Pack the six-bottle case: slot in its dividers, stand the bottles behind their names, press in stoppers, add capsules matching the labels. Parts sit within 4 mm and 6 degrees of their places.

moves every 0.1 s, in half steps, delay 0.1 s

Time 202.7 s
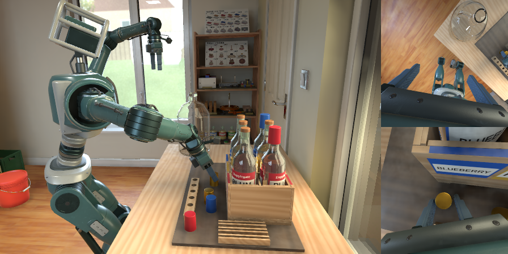C515 R519618481545589511523500403042e467542411 L453516588500600501540501408110e385477616

R500500500500500500497
hold
R500500500500500500497
hold
R500500500500500500497
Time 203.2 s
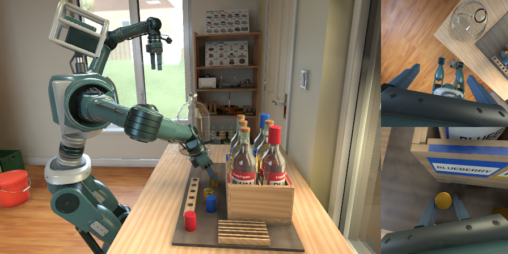C515 R519618481545589511523500403037e467542411 L453516588500600501540501408110e385477616

hold
R500500500500500500497
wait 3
R500486500
R500470500
R500444500e492480490
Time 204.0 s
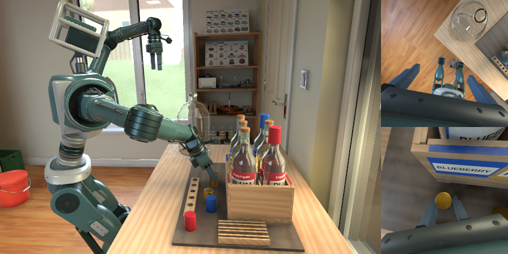C515 R519616481545588511523500403034e466541410 L453516588500600501540501408110e385477616

R501420498e488476485
R505402496e483478486
R507394493498500499500e484480487
R509392489e486480489
R512392489e490476493
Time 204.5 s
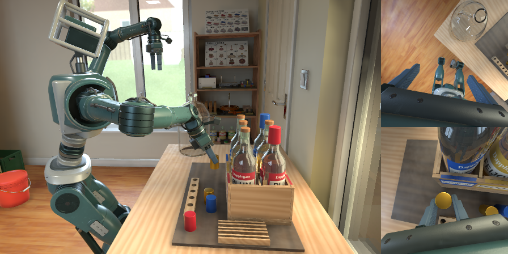C515 R520593480546588511523500403034e462535407 L453516588500600501540501408110e385477616

R513392487
R516392486
R517394485
R520394480
R528398471498500499500
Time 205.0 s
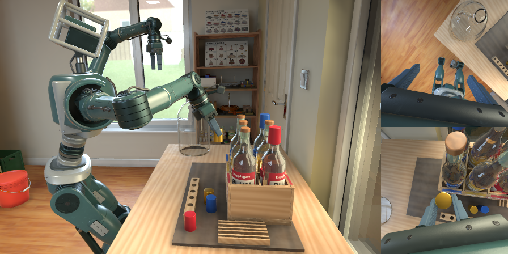C515 R523565477545589511523501403034e462530407 L453516588500600501540501408110e385477616

R538406463
R550418452
R561432439
R569450430e505482508
R572468425499500497500
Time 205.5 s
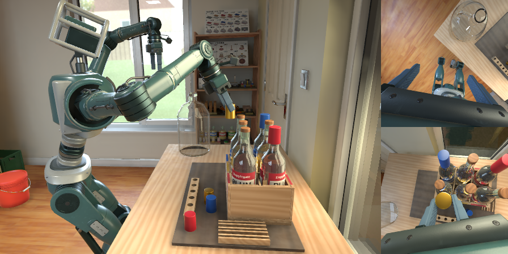C515 R535543464545589511523501403034e464525409 L453516588500600501540501408110e385477616

R571482427
R564494434
R548500452
R532500469
R516500486
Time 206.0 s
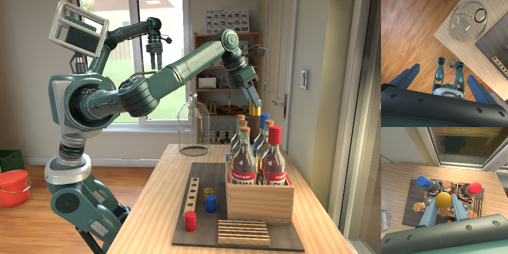C515 R550540448545589511524500403034e466524412 L453516588500600501540501408110e385477616

R505500496
hold
hold
R509502504
R522504507
R536508511
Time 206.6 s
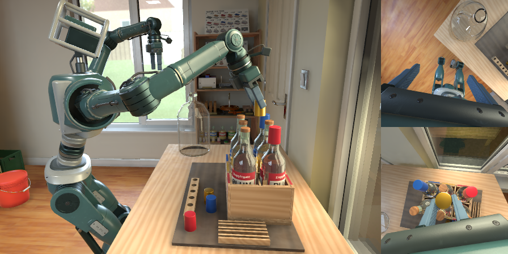C515 R553540447546588511523500403034e467524413 L453516588500600501540501408110e385477616

R545512512
R534516510
R518524505
R506526502
R500530500
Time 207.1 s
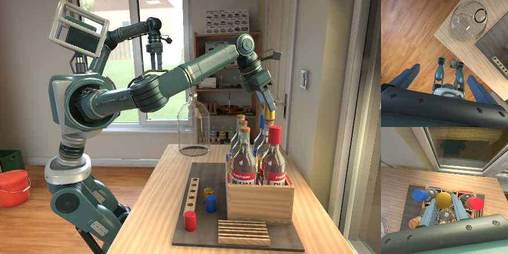C515 R560545449545588511523500403034e471524417 L453516588500600501540501408110e385477616

R500538500
R501544498
R501542498
R498534499
R498526499
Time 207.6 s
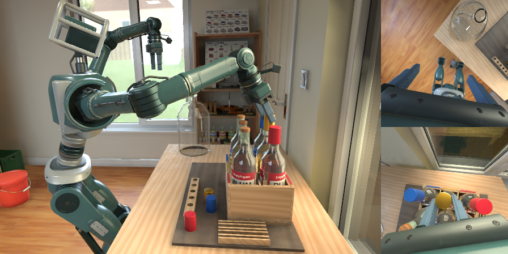C515 R561554449546588511523500403034e469527415 L453516588500600501540501408110e385477616

R500520500
R500512500
hold
hold
R501508498501500503508
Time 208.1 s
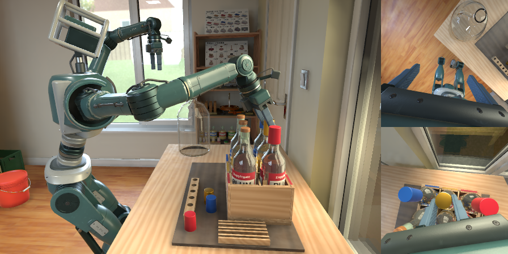C515 R560557449546588511523500403034e469528414 L453516588500600501540501408110e385477616

hold
hold
hold
R499494502
R500484500
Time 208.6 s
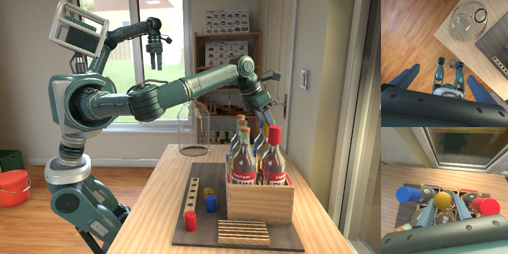C515 R560558449545589511523501403042e469528414 L453516588500600501540501408110e385477616

R497468501e498482503
R481448500498504499500
R460434500498510499500
R426448500500516500500
R400472500502522501500
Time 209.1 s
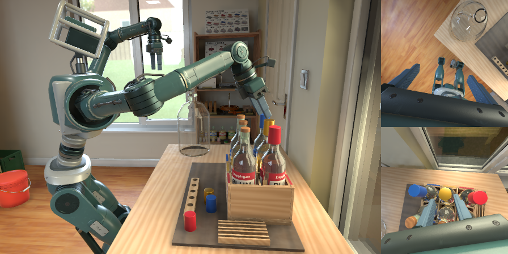C515 R552546450546588508517500401042e466525412 L453516588500600501540501408110e385477615

R387496498500528500500
R386512500500532500500
R398546498501534503500
R417576499501536503500
R440600497501536503500
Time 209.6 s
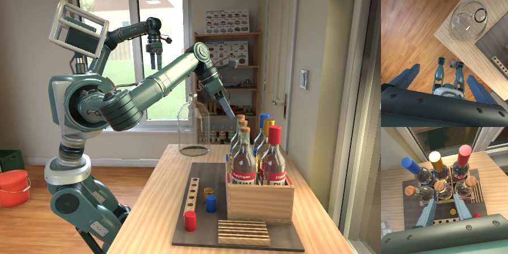C515 R526552449547588495488500401042e454533401 L453516588500600501540501408110e385477615

R459610497501534503500
R468614498501532503500
R469616499502532501500
R471616498502532501500
R471614498502532501500
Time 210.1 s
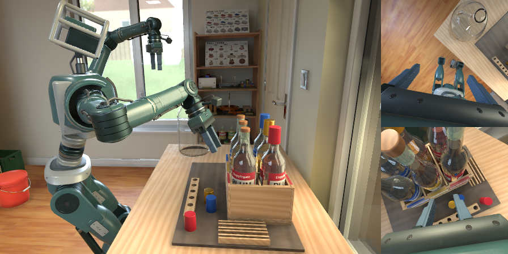C515 R517582449543588481459500409042e450538398 L453516588500600501540501408110e385477615

R472608499502530501500
R474598500502528501500e520502510
R481572500502522501500e518500512
R488546500500514500500e515500507
R494522498e508502503
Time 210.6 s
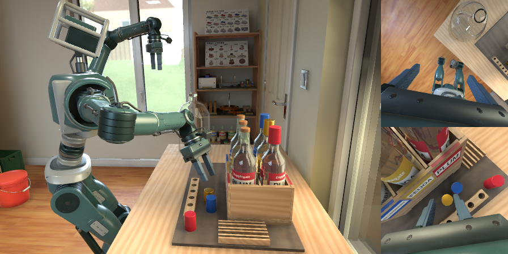C515 R511603448538588472441500419042e453539400 L453516588500600501540501408110e385476616

Re503500499
hold
hold
R500508500
R501520498
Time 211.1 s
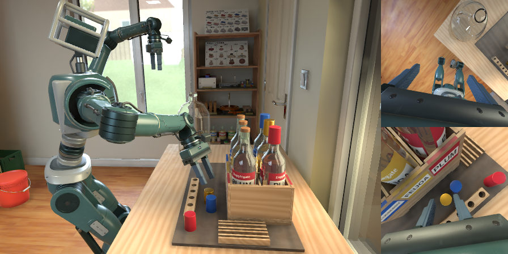C515 R511605448538588472440500420042e454539401 L453516588500600501540501408110e385477616

R501536498
R500546500
R500544500
R500536500502500501500
R500526500
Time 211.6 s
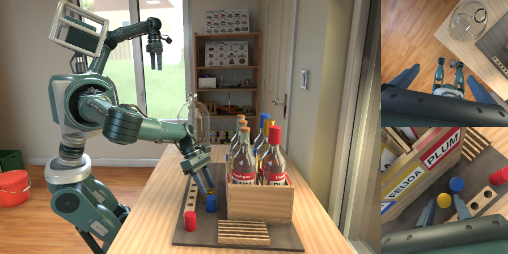C515 R511615448538588472441500420042e456540402 L453516588500600501540501408110e385477616

R500520500
R500512500
hold
hold
R500500500500500500497
hold
